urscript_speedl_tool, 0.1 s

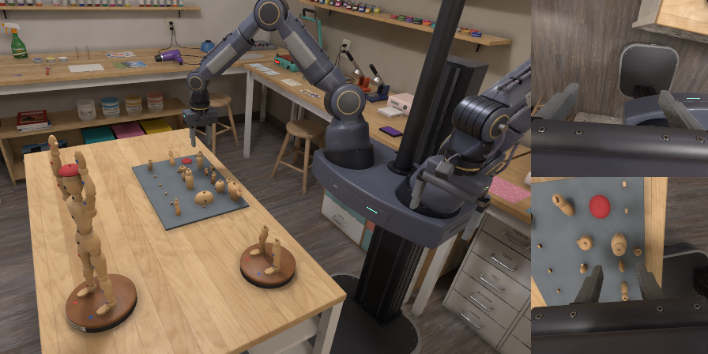R -190 579 1167, 1 100 -1, 87 0 50, 45. L 400 441 605, 0 100 0, -60 0 80, 110. Base. Camera 707, 4 52 85, 100 -7 0

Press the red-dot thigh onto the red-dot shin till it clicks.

speedl(in_tool([0.043, 0.003, 0.050, 0.00, 0.00, 0.00]), a=5) # right
rq_move(151) # right
speedl(in_tool([0.000, 0.000, 0.000, 0.00, 0.00, 0.00]), a=5) # left
rq_move(0) # left
set_base([0.000, 0.000, 0.00])
